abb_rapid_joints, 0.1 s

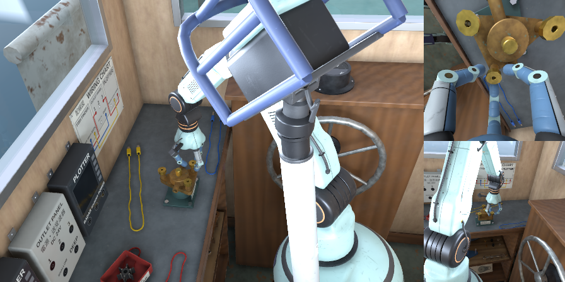R joints 9 17 113 3 41 15, 417 -63 104, 0 1 -100, 90 -44 -1, 34, tips 0 -26 146, 22 13 147, -21 12 147. Torso joints 251. Base. Camera -201 651 1010, 45 -60 -66, -83 -56 -5
MoveAbsJ [8.7,17.4,113.3,3.0,40.6,15.2], vmax, fine, tool0;
g_MoveTo 34.4;
Set_thumb [0.0,-25.6,146.3];
Set_index [21.8,12.7,146.7];
Set_middle [-21.5,12.2,146.5];
Set_torso [251.4];
Set_base [0.0,0.0,0.0];

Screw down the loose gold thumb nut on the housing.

MoveAbsJ [8.6,17.5,113.0,2.8,41.0,-10.5], vmax, fine, tool0;
g_MoveTo 34.6;
Set_thumb [0.0,-25.0,146.4];
Set_index [21.8,13.1,146.6];
Set_middle [-21.6,12.4,146.5];
Set_base [0.0,-0.1,0.0];
